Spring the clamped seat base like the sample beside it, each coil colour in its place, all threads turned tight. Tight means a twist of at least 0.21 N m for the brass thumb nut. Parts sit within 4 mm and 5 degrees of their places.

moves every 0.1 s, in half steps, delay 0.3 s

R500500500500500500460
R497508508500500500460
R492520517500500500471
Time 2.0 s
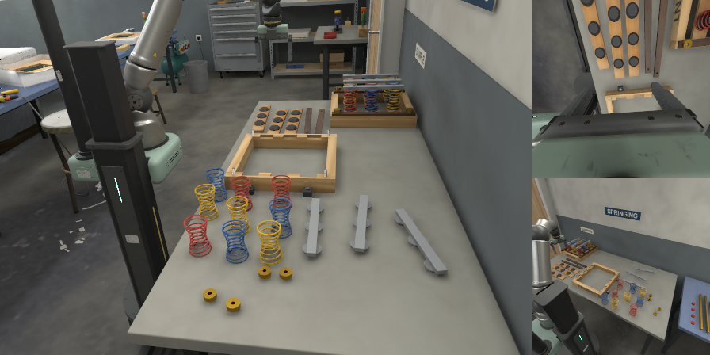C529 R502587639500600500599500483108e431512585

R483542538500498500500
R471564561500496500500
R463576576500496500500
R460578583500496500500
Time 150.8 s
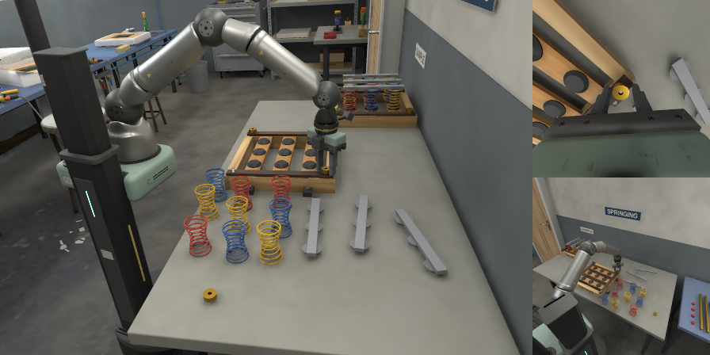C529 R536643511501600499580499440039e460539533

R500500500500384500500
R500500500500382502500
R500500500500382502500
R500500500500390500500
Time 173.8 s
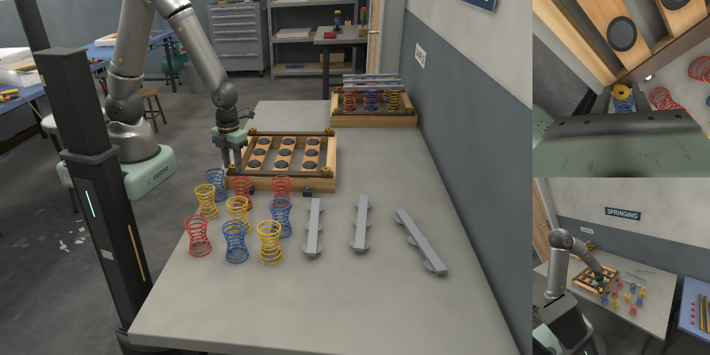C529 R465642522500600499588500452039e420506537

R500500500500384500500
R498500500500384502500
R498500500500384502500
R500500500500386500500
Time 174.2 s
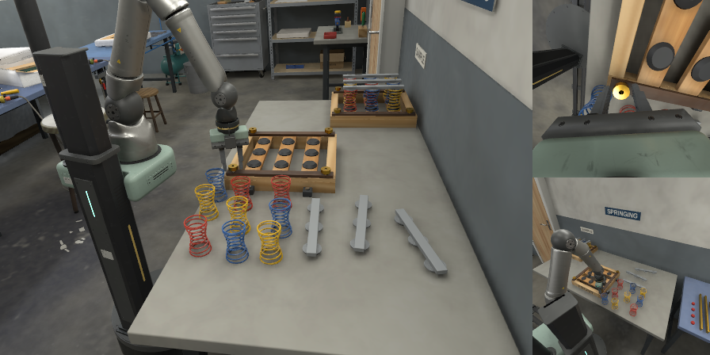C529 R465642522501600499593500538039e418506532

R500500500500392500500
R500500500500432500500
hold
hold
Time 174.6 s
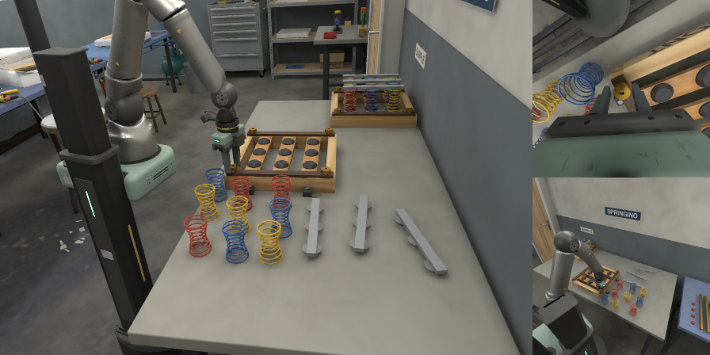C529 R465642522500600499532501595039e417506527

hold
R500500500500500500482
R500500500500508500500e497502490
R500500500500550500500e499502496
R500500498500594500500
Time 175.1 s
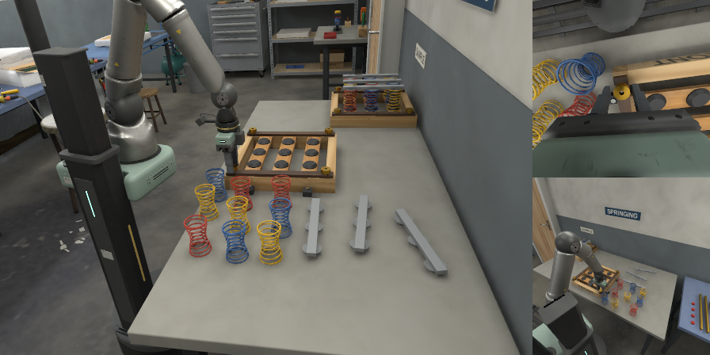C529 R465642522500600499522501597039e416506526

R500500498500614500500
R500500498500618498500
R500500498500616498500
R500500498500616500500
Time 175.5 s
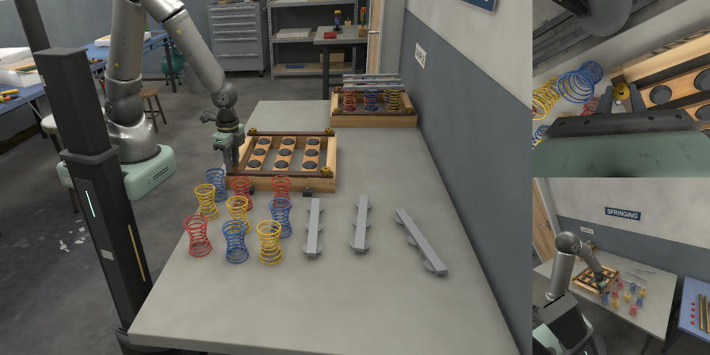C529 R465642522500600499564500577029e417506528

R498500498500618500500
R498500498500618500500
R498500498500618500500
R498500498500618500500
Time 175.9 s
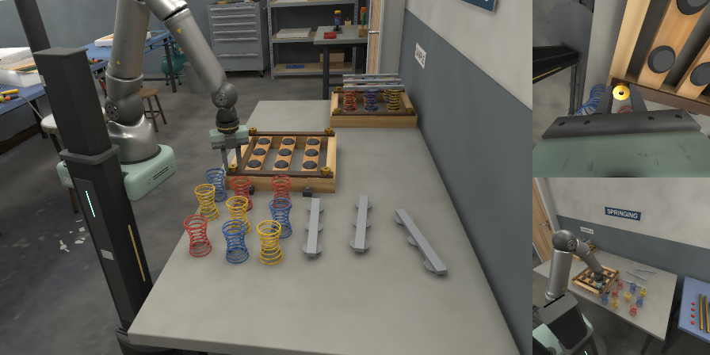C529 R465642522500600500600500500029e418506533

R498500498500618500500
R498500498500616500500
R498500498500616500500
R498500498500618500500
